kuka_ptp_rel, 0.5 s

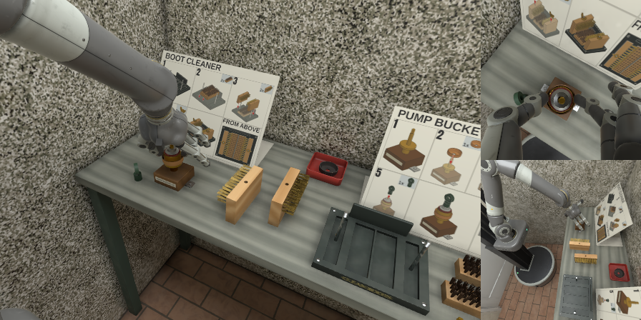R joints -56 23 -43 114 38 33 33, 619 221 104, 40 23 -89, 49 -87 0, 46, tips 0 -36 176, 30 95 176, 0 34 178, -30 96 176. Torso joints 689. Base. Camera 106 -239 586, 72 35 -60, 47 -88 6

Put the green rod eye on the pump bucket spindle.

PTP_REL {A1 -1.96, A2 -1.36, A3 -2.28, A4 -0.92, A5 -3.81, A6 2.20, A7 2.47}
GRIP(38.7)
SET_thumb({thumb_x 0.0, thumb_y 3.9, thumb_z -0.5})
SET_index({index_x 0.0, index_y 29.1, index_z -18.4})
SET_middle({middle_x 0.0, middle_y -5.7, middle_z -0.9})
SET_ring({ring_x 0.0, ring_y 28.0, ring_z -18.5})
